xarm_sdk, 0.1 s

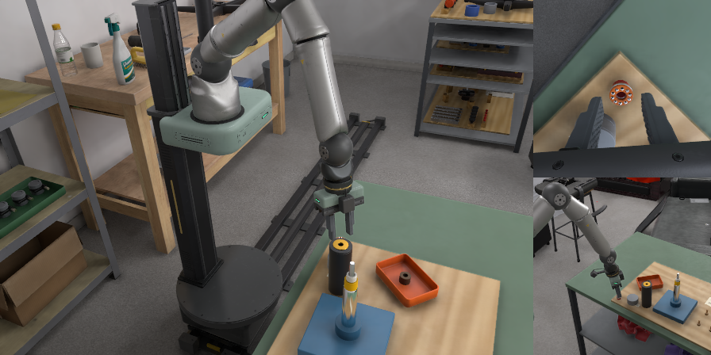R 512 -216 55, 12 -10 -99, 64 77 0, 38. Base. Camera 780 -1072 801, -40 74 -54, 89 45 -5
arm.set_servo_cartesian([512.4, -216.1, 55.0, 179.9, 9.2, 140.5])
arm.set_gripper_position(295)
base.move(0.0, 0.0, 0.0)

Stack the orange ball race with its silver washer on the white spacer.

arm.set_servo_cartesian([512.4, -216.1, 46.9, 179.9, 9.1, 140.5])
